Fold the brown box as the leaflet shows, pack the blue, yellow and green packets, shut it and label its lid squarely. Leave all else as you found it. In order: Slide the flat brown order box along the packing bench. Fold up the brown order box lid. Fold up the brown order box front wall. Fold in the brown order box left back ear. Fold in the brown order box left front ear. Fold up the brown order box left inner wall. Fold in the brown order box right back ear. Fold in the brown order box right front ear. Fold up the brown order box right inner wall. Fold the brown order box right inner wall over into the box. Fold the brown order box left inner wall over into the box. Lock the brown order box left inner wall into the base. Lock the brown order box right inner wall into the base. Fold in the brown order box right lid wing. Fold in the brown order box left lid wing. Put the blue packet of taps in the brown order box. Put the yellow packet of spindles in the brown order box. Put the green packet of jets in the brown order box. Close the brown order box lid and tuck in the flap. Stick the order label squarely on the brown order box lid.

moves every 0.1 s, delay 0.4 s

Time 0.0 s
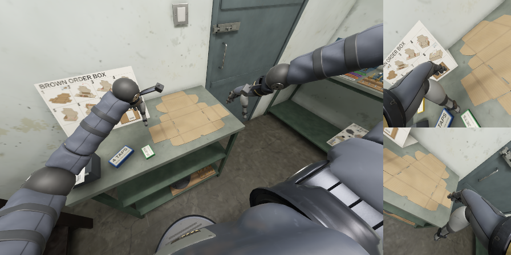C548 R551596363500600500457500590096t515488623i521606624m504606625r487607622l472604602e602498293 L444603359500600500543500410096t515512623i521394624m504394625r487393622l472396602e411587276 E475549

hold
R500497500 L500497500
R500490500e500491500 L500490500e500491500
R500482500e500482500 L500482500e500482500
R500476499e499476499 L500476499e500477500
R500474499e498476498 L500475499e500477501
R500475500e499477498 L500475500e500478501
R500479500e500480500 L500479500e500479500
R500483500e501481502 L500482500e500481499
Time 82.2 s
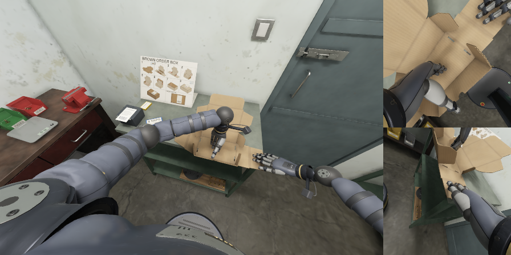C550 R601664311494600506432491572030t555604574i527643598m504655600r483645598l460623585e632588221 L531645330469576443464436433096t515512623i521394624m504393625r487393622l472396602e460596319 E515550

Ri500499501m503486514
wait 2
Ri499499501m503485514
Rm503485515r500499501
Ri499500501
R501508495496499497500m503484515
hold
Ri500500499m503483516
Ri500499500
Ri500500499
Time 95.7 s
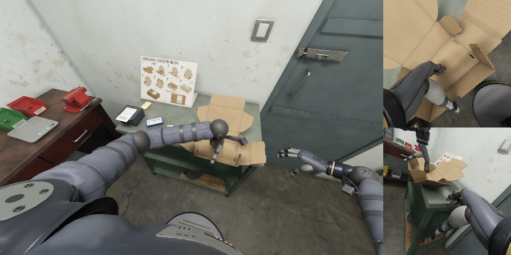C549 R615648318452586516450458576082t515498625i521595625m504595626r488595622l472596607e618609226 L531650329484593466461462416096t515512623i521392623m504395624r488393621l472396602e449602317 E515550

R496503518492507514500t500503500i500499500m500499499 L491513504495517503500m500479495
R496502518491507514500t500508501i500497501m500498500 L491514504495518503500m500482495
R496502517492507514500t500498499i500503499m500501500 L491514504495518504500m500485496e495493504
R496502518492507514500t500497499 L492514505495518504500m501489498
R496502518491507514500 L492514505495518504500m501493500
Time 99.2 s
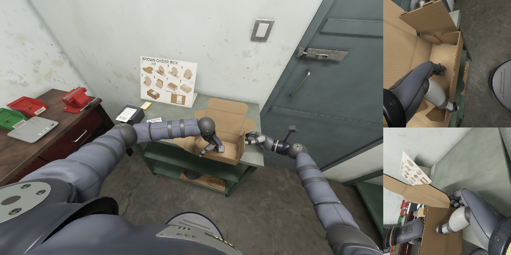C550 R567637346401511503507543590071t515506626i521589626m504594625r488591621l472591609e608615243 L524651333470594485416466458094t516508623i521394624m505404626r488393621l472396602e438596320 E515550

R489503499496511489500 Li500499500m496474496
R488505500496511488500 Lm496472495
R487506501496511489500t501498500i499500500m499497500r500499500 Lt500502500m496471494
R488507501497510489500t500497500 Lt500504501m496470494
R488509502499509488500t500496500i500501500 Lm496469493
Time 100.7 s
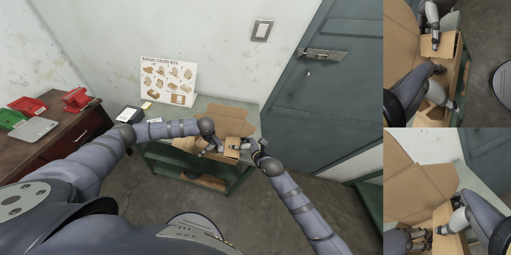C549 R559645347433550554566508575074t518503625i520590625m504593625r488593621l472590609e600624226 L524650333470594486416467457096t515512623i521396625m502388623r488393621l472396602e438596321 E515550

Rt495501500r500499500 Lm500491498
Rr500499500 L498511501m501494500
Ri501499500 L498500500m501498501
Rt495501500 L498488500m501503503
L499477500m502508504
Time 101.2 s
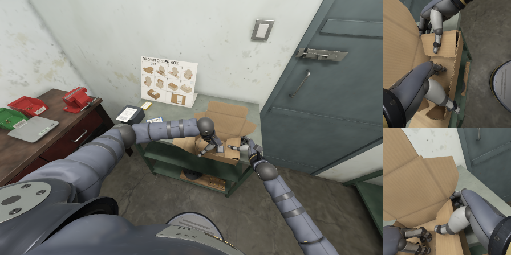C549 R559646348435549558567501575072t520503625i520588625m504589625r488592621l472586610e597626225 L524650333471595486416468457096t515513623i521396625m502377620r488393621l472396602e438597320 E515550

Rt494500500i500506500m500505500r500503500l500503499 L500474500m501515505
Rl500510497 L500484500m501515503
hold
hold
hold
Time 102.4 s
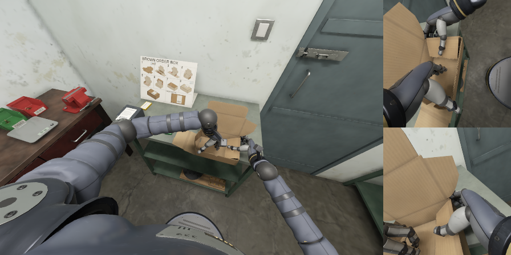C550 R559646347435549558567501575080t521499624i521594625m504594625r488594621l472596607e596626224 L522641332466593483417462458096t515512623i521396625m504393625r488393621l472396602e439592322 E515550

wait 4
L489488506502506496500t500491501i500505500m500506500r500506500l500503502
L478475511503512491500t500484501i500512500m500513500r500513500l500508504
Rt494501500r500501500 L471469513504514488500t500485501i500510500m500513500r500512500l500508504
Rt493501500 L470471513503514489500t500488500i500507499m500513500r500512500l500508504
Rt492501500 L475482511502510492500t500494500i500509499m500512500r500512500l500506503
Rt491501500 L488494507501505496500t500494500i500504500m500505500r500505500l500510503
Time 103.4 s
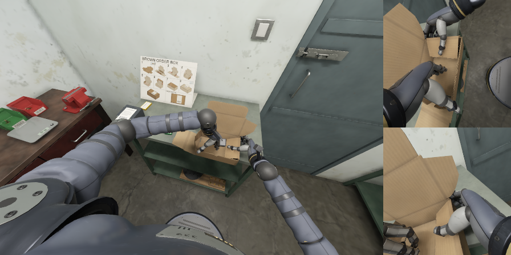C550 R559646347435549558567501575080t521499624i521594625m504594625r488594621l472596607e596626224 L519637334469594487414467462093t515507624i521400626m504397625r488396621l472397603e431590322 E515550

Rt490502500 Li500504500m500504500r500505500l500506502
Rt490502500 L501501501t500496500i500501500m500501500l500505501
Rt490503500 Lt499500500i500501500m500501500r500501500l501500500
R500501501500500500500t490503500 Lt500497500i500502500m500501500r500501500l500501500
Rt490503500 Lt501488499i500506500m500504500
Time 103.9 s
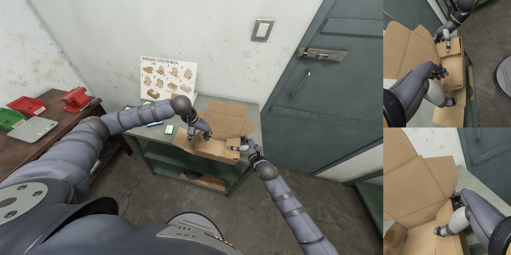C550 R559646347435549558567501575081t519498624i521594625m504594625r488595621l472596607e597625224 L509627338482598496404482478062t515491624i521413625m504414625r488413621l472412609e418587319 E515550

Rt492502500i500501501 Lt501479497i500511499m500506499
R502503501 Lt501480497i500512499m500506499
Rt496503500
Ri501499500 Lt499513502i500497501m500501501r500505500l500504500
R502505501t497503500i501498500 L502500500t499522503i500490501m500495501r499500500l500500499
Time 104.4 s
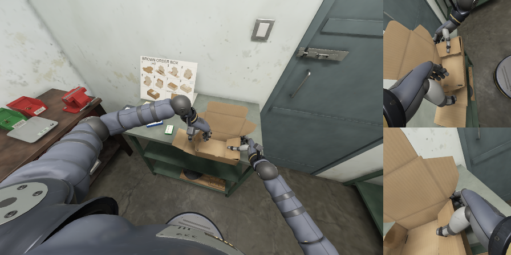C550 R559646347435549557567502574080t512499624i520594625m504594625r488595621l472596607e596625224 L508628338482598495404481477049t515483624i521418625m504418625r488416621l472414610e417587318 E515550

R504509500502500498500 L506500498500499501500
R504512500503500497500t498503500i501499500 L504500498r500498500
Ri501499500 L487499504501503497500i500498500l500499500
R503511500 L467500512501507493500
L456506516501507492500
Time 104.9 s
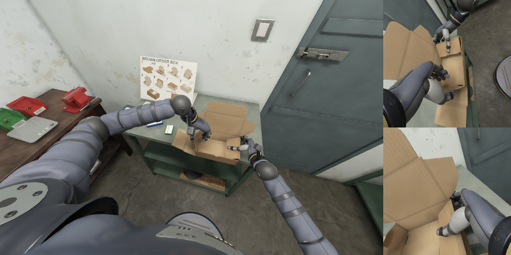C550 R559646347435549558567502574080t513499624i520595626m504594625r488595621l472596607e596626223 L509627338482598495404481477049t515484624i521420626m504419625r487418621l472416609e418587319 E515550

Rt492503500i500501500 L453512516501506492500
L453515515501505492500
Rt491502499 L454515516501505493500
L453516516500505493500
Rt490502499 L454516516500506492500
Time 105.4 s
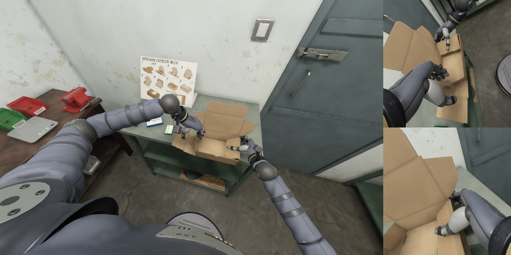C550 R560646347436549558567499574079t518499625i521593626m504594625r488595621l472596607e596626224 L496629342490599498402490485057t515490625i521417626m504417625r488416621l472414609e402585310 E515550

L456517515501506491500
Rt490502499 L460519513501505490500
Rt490502499 L467523511500505487500
L476524509500505487500
Rt490501499 L487522507501504495500
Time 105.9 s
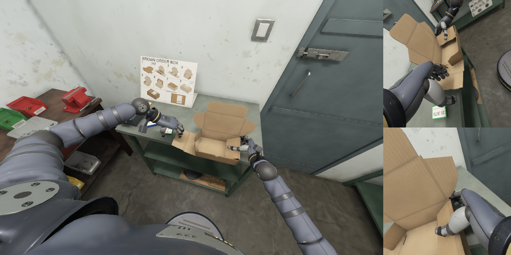C550 R559646347435549558567500574080t517500624i521594626m504594625r488595621l472596607e596626224 L471637350505600500400505494057t515490625i521417626m504417625r488416621l472414609e387582297 E515550

L496519504501503505500
Rt490501500i499500500 L503516502500503513500e508499512
L509512502500503515500
L517507502501505512500
L522503502501507506500
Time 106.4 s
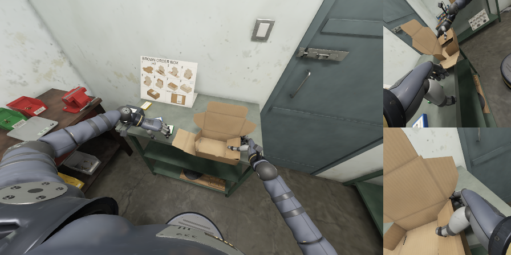C550 R559646347435550558567500574079t515500624i521594626m504594625r488595621l472596607e596626224 L458648354521598500402521502057t515490625i521417626m504417625r488416621l472414609e387586293 E515550

Ri501500500 L525498502500508498500
L525494502498508491500
R501511500502499499500 L523492499497506486500m500493501
R500509501t493502499i502498500 L520491499496504483500m500491501
Rt494502499 L517491498495503482500m499489501
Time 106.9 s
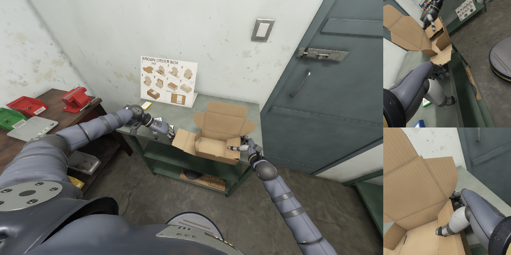C550 R560646347436550558567500574081t514499625i520595625m504594625r488595621l472596607e596626224 L464652355503600500401503511056t515490625i521417626m504421625r488416621l472414609e394588301 E515550

Rt495501499i502496501 L515491499496503483500m499491501
Rt496501499i502496501 L514490501496503482500m499494500
Rt496501499 L513490501496503482500
L513490500496503482500e513511502
Rt497500500i501497501 L514489499496502484500
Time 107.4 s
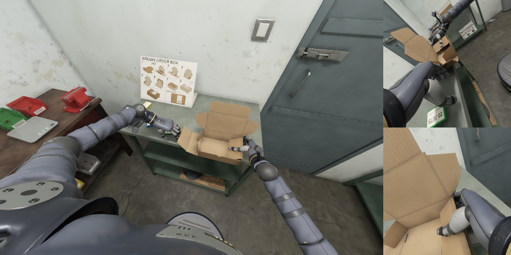C550 R560647347436550558567499574080t512500624i520596625m504594625r488595621l472596607e596626223 L474647355531595493407532519058t515490625i521417626m504416626r488416621l472414609e398594301 E515550

L520487498497502488500m500499500
Rt498500500 L528487496498503492500
Rt498501500 L538491492499502495500
Ri501497500 L543498489499501496500m499500500e516509503
Rt498501500 L540503488498500496500
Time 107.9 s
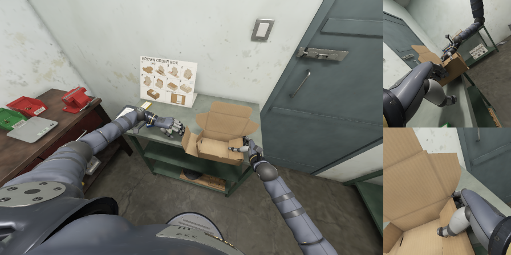C550 R560647347436550558567499575080t513500624i521595625m504594625r488595621l472596607e596626223 L482641354559580485423561520059t515490625i521417626m504414626r488416621l472414609e405600301 E515550

Rt499502500 L535505490498500496500m500499500
L530505492499500497500t500501500
Ri500499500 L527504492500500500500t501495500i500502500m501501500l500501500
L524504493501500504500t501488500i500504500m500503500
Rt499500501i500497501 L519506494503500509500t500487500i500505500
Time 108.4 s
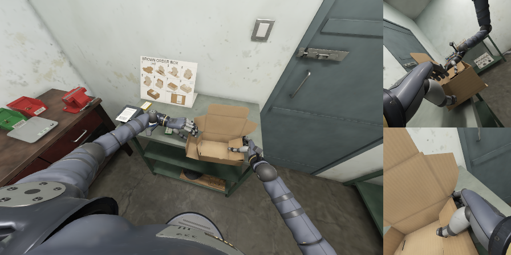C550 R559648347436549558566498575080t513499624i522593625m504594625r488595621l472596607e596626223 L502638349566573481430568520060t515491625i521417626m503415625r488416621l472414609e413606303 E515550

Rt500500501i500494501 L515508495504500513500t500486499l500499500e501490511
Ri500493502 L512510496504501513500t500487499i500503500m500503500
Rt501501500i500491502 L509509497502501508500t499501500i500495500m500499500
hold
Ri500490502 Lt499502501
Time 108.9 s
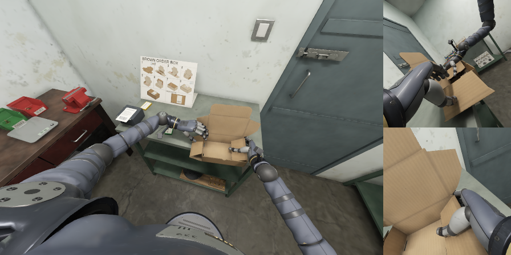C550 R561648347436549559567498574082t513499624i521599624m504594625r488595621l472596607e596626223 L513639347559579484424561522055t516489624i521421626m504417625r488416621l472415609e416604306 E515550

Ri501490502
Ri501490502 Lt498492500
L500503500t498492500
L500503499500500502500t499495500i500505500m500505500r500505500l500506500
L501506499502500509500t500495500
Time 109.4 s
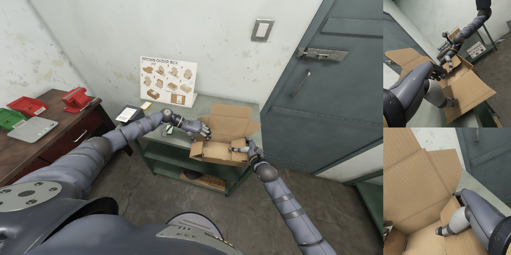C550 R561648347436549559567498574081t515499624i520596625m504594625r488595621l472596607e595626222 L514641346549586486417551524064t516496624i521417626m504417625r488416621l472414609e416602308 E515550

L502508500504500515500t500495500m500505500r500505500l500506500
Rt498501500i501496500 L502509500505500518500i500505500m500505500r500505500l500506500
L501509500505500517500t500495500i500506500m500505500r500505500l500506500
Ri500498500 L500509500505500516500t500495500m500505500r500505500l500506500
Ri500499501 L499508501505500515500t500495500i500506500m500505500r500505500l500506500
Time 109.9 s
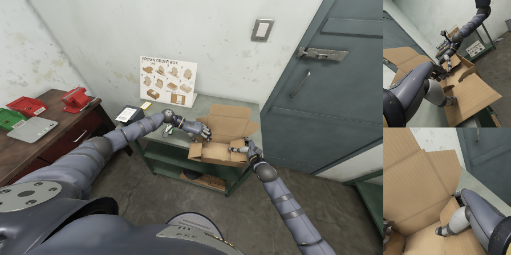C550 R560648347436549559567498574079t516499624i521592626m504594625r488595621l472596607e595626222 L515643345542590488414544525054t515490625i521421626m504421625r488421621l472419609e416600310 E515550

Rt498501500 L499507501504500513500t499495500i500506500m500505500r500505500l500506500
Ri500499500 L499506501503500510500t499495500i500506500m500505500r500505500l500505500e507490509
L498505501502501508500t499495500i500506500m500505500r500505500l500505500
L497504501502501506500t499494500i500506500m500505500r500505500l500505500
Ri501499500 L497504501501500504500t499500500i500506500m500505500r500505500l500505500
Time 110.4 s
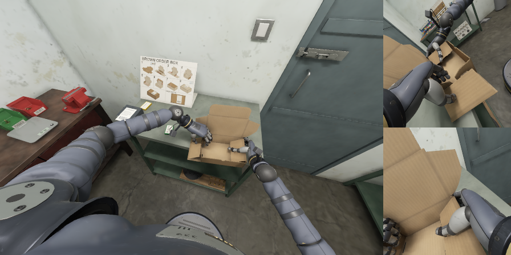C550 R560648347436549559567498575079t515499624i521593626m504594625r488595621l472596607e595626222 L514647346513599497405513527040t516484625i521429626m504428625r488428622l472429609e420593316 E515550

L497504501501500502500i500506500m500505500r500505500l500505500
Ri501500501 L496503501i500506500m500505500r500505500l500505500
L496503501i500501499m500505500r500505500l500505500
Lt500497500i500503499m500501500r500506500l500505500
Ri500499500 L496503502498499497500t501481496i500510496m500503498r500502499l500501500
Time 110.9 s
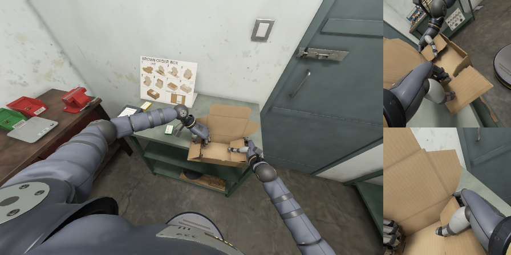C550 R560649347436549559567498575079t515499624i521593625m504594625r488595621l472596607e595626223 L513649346500600500404500528027t515479625i521438626m504436625r488436622l472436609e422590319 E515550

L494503502496499490500t503465489i499518493m501507496r500504498l501502500
L493504502495500485500t503463488i499518493m501508496r500506498l501503499
L493506503494500482500t503470491i499516494m501507497r501505498
L493507503494499481500t502474493i499515494m500506497l501505499
L492509503493499480500t502473493i498516494m500507497
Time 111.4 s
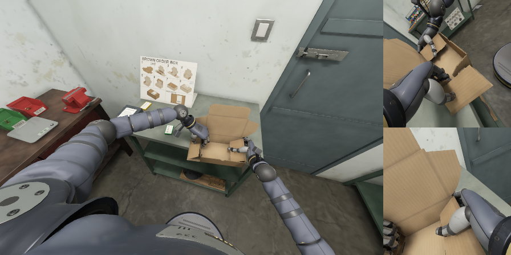C550 R559649347436549559567498575080t515499624i521594626m504594625r488595621l472596607e595626223 L512649346503600499404504528025t515480624i521440626m504439625r487439622l472439610e419592317 E515550

L491511503493499479500t502472492i498518493m500508496l501507498
L491513504493499479500t503470492r500507497
Rt498500500i499498500 L492514504494498481500t503469491i499520492m500510495l501509498
L494515504495498486500t504468491i499522492l502509498
hold
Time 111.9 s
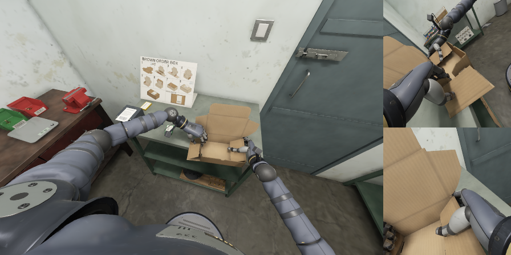C550 R559649347436549559567498575080t515500624i521594626m504594625r488595621l472596607e595626224 L511648347531595491410532528028t515480624i521437627m504437626r488436623l472432611e416599311 E515550

Rt497499500 Lt504466490i500525491m501513494l502509498
Li500526491l502505499
Rt496500499 L497511503496498490500t505465489m501514494
Ri500499500 L498503501t504464489i499527490l502504499e498508492
Ri501500500 L499499501t505463488m501515494l501503499
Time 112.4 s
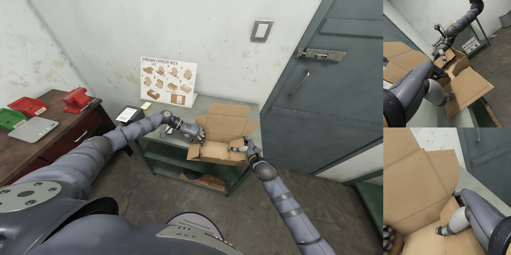C549 R559648348436550559567498575079t516500625i521593625m504594625r488595621l472596607e595626225 L510648348542590488414543527030t514479623i520434627m503434627r487433624l471427610e415601310 E515550

L499499501t505461487i498527490l501503500
Ri500501500
Rt498499500 Lt505463486i498526489r501510496
hold
Li500527489m501514493l501502500
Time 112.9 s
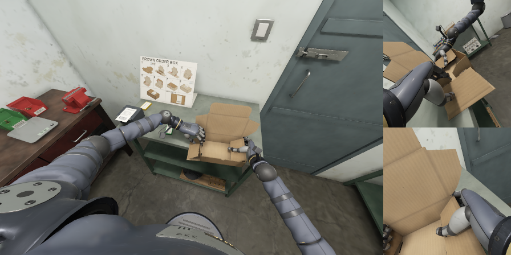C550 R560648347436550558567498575079t514500624i521593625m504594625r488595621l472596607e595626223 L510646347543589488415545525024t514476623i522437626m503436627r487433624l472424609e414601308 E515550

Lt502485494i497525490m501513495l501502500
Rt498501500 Lt502484493i496526489
hold
Rt498501500 Lt503483491l500502499
Rt498502500 L497508501
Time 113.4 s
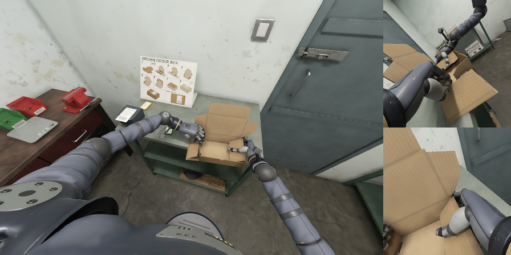C550 R559649347436550559567498575081t514498624i521594625m504594625r488595621l472596607e595626223 L510647346548587486417550525000t517452616i522443626m504441625r487439621l472428610e415602307 E515550

L496517502
L495525503i497527487l500502500
L493531504
L494533504501499506500
Rt498500500 L495527506503499515500t502488494l500502500
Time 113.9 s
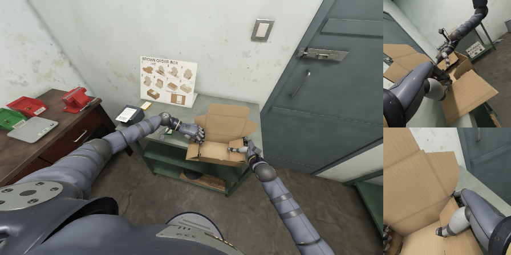C550 R559648347436550559567498574080t515499624i521594625m504594625r488595621l472596607e594627223 L511648347550586486418552524000t517451616i522442627m504442626r487440621l473430609e416604307 E515550

L496524505504499521500
L497524505504499522500e501485515
L497524505503499517500e504489512
Rt497500500 Lt502491496l498501500
L495524505499500506500
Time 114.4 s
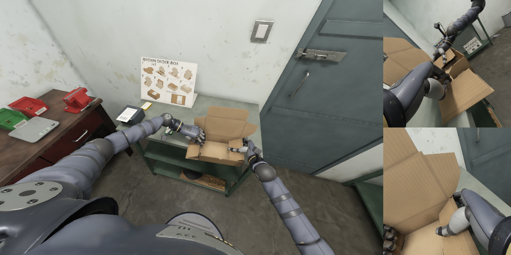C549 R560648348436549559567497574080t515500624i521594625m504594625r488595621l472596607e595627225 L511651348538592491412539527000t517446614i522438627m504439627r487438621l474434609e417602311 E515550

hold
hold
L495525505
Ri501500500
L495526505
L495527505
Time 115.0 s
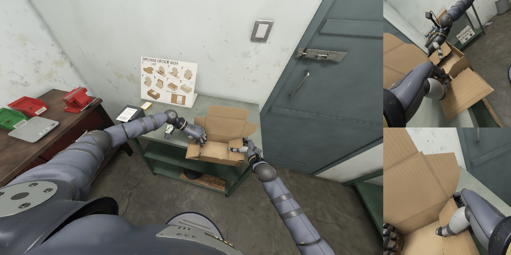C549 R560648348436549559567497574080t515499624i521594625m504594625r488595621l472596607e595626225 L511651348528596495408528528000t518446613i522438627m504439627r487439621l474435609e417597314 E515550

hold
Rt497501500
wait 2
L495527504
L495528504
Ri499500500
L495529504
hold
Rt498502500
hold
Ri501500500
L495528504
L496522503498500504500
Rt497500500 L497515502499500503500
L498508502499500502500
R502504504500500500500 L499502502500500501500
R501503505500502500500t498502501 L499501507500502500500m501515493l499501500
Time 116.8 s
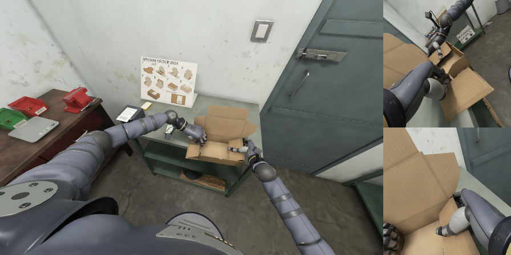C549 R560648348436549559567498575079t515500624i521594625m504594625r488595621l472596607e595626225 L511651348528596496408528528000t518446613i522437627m504439627r487439621l474435609e417598314 E515550

R499503506501503500500 L498502513500504500500
R498503507501505501500 L497502517500506501500
R498503507501506501500t498502500 L497502518500506501500t501488495i498530487m500513493
R498503507501506500500t498502500 L497503518500506501500
R498503506500505500500t498502500 L497503516500505501500
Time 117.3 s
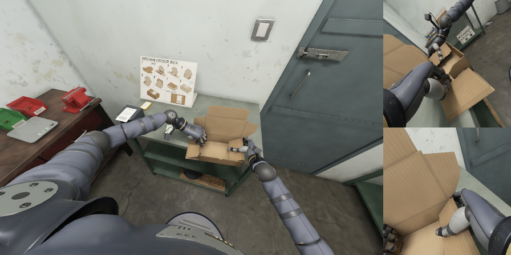C550 R559648348438550560568498573081t515498625i521594625m504594625r488595621l472596607e592628223 L511650348529596496409529530000t518448614i522439627m505441627r487440621l474435609e417597312 E515550

L498503510500503501500
Lt502487493
L498503502500500500500
hold
Rt498501499
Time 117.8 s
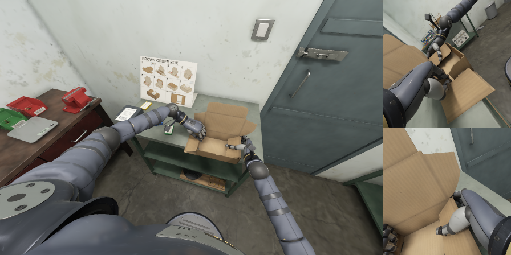C550 R558648351443550566575498566080t515500625i521594625m504594625r488595621l472596607e582632224 L510650356527596493412528539000t517448615i520439627m504441627r487441621l474436609e425596316 E515550

L500502501500500501500t501490495i499523491m500510495r500502500
R502504500 L504496498502501503500t500497499i500508498m500504499r500501500
R502505500 L510490494505501506500t500501500i501499500m500499500r500499500l500499500
R503505499t497499500 L514490493509500507500t501502500i502498500m501497500r500497500l500497500e496488506
R503505499 L515495493511500506500t500502500i501497500m500496500r500495500l500496500
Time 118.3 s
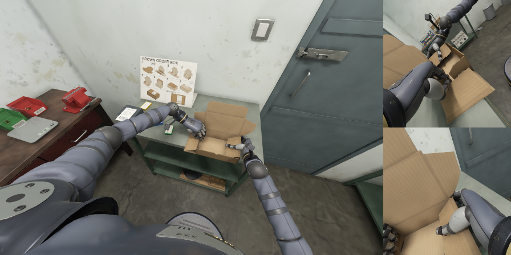C550 R558648351444550566575498566079t515501625i521594625m504594625r488595621l472596607e582632224 L510650356527596492412528539000t517448615i520439627m504441627r487441621l473436609e425596316 E515550

Rt498499500 L516497495512499506500t500503500i500497499m500495500r500495500l500495500
L517499495511499506500t498516505i501491498m500493499r500494500l500494500
L518500497509499504500t498524508i501495498m500495499l499498500
L516501498506499503500t497527508i501498499r500498501
Ri499499500 L512500500504500502500t498523505i500502500r500499501
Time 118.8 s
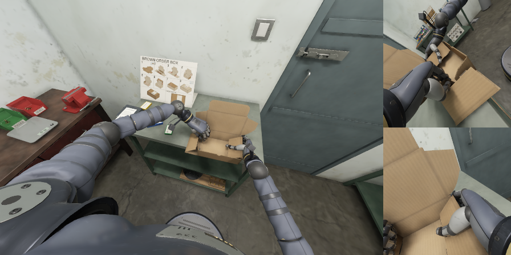C550 R559649350444550566575498566080t514499624i521595625m504594625r488595621l472596607e582631224 L515647353517598505410513543001t517452616i520435628m504438627r487437621l473433609e424592319 E515550

L509500501t499516502m500501500
L505501501500500500500i500502500
Lt499502500
Rt499501500 Lt499497500
Lt499494500
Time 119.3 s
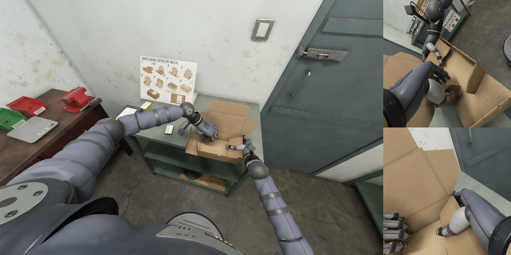C550 R559649350444550566575498566080t514499624i521594625m504594625r488595621l472596607e582631224 L523646353510598518409502542038t515484625i521431626m504432626r487432622l473430609e429590321 E515550

Ri501500500 Lt500492500
Lt500491499
Lt500491499
Rt499500500 Lt500492499
L501500499t500493499
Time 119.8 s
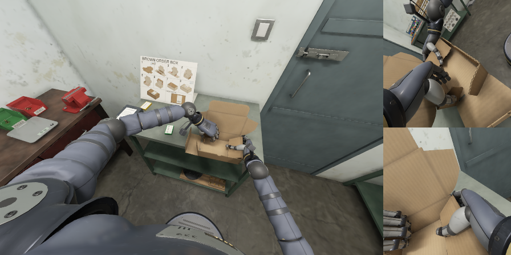C550 R559649350444550565575498566080t514499624i520594625m504594625r488595621l472596607e583631224 L524647353510598518409502542039t514487625i521432626m504433626r487432622l473430609e429591321 E515550

hold
Lt500496499
L500500500
hold
Rt499501500 Lt500499500
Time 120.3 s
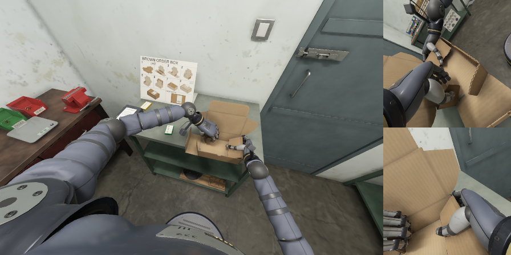C550 R559649350444550565575498566080t514499624i521594625m504594625r488595621l472596607e583631224 L524647353510598518409502542029t515477624i521432626m504433626r487432622l473430609e429591321 E515550

L501501500501499502500t500508500i500493500m500493500r500493500l500493501
L503503500504498505500t500510500
L505504499506497507500t500510500l500495500
L505503499506497508500t499507500
Ri499500500 L505504499506497508500
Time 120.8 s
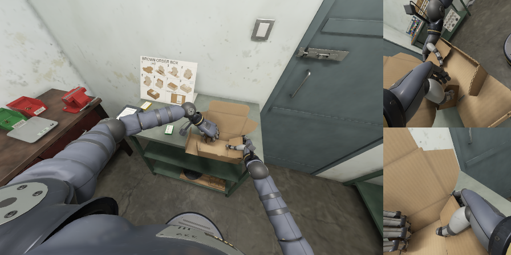C550 R559649350444550565575498566080t514499624i521594625m504594625r488595621l472596607e583631224 L524647353509598519409501542030t515477624i521431626m504432626r487431622l472428609e429590321 E515550

L504505499506498508500
L503506499506499508500e510494505
L503506499506499508500t499498501
Rt499500500i500500501 L504509500508499509500
L505513501510499512500t500496501
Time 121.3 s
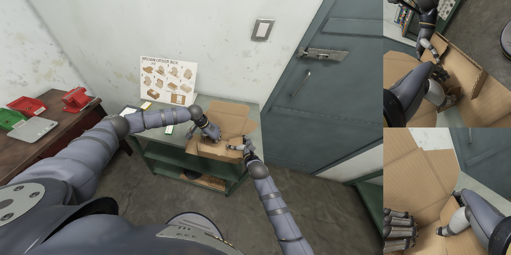C550 R559649350444550565575498566080t515500624i521594625m504594625r488595621l472596607e582631224 L525649352494595529408483536048t515489624i521426626m504426626r487425622l473423609e434588323 E515550

L505512503509503511500t500496500
Ri501498500 L503507503505511509500t500496499i500501500m500502499r500502500l500502500
L500506504502516507500t501489498i500502500m500504499r500507500l500507500
Ri501497500 L500505505502518507500t501484497i500504499m500505498
L500504504502518507500t500485498i500501500m500502499r500497500l500497500
